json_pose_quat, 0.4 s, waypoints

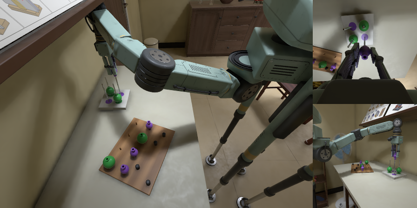R 790 -22 191, 0 0 -100, 18 -98 0, 30. Base. Camera 392 511 583, 22 -65 -72, -96 -28 -4
{"arm": {"position": [0.790, -0.022, 0.191], "rotation": [0.001, -0.996, -0.088, 0.000], "gripper": 0.030}, "base": [0.000, 0.000, 0.000]}

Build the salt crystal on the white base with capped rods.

{"arm": {"position": [0.791, -0.021, 0.123], "rotation": [0.000, -0.996, -0.088, 0.000], "gripper": 0.025}}
